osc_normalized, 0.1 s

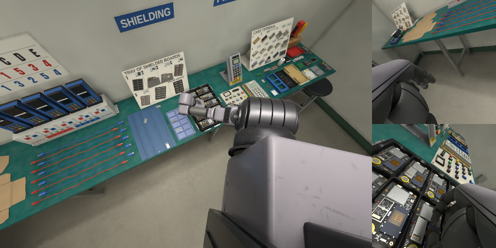R 215 -587 19, 1 0 -100, -84 -55 0, 4, tips 15 33 109, 22 60 110, 5 44 74, -11 40 66, -27 37 59. L 299 359 194, 0 0 -100, -100 0 0, 96, tips 15 12 123, 26 -105 124, 5 -106 125, -16 -106 122, -40 -102 103. Base. Head -76 66. Camera 175 -58 900, 10 -40 -91, -97 -24 0

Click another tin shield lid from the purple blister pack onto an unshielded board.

[0.000, 0.000, 0.026, 0.000, 0.000, 0.000, 0.92, 0.000, 0.000, 0.000, 0.000, 0.000, 0.000, 0.000, 0.000, 0.000, 0.000, 0.000, 0.000, 0.000, 0.000, 0.000, 0.000, 0.000, 0.000, 0.000, 0.000, 0.000, -1.00, 0.000, 0.000, 0.000, 0.000, 0.000, 0.000, 0.000, 0.000, 0.000, 0.000, 0.000, 0.000, 0.000, 0.000, 0.000, 0.000, 0.000, 0.000, 0.000, 0.000]
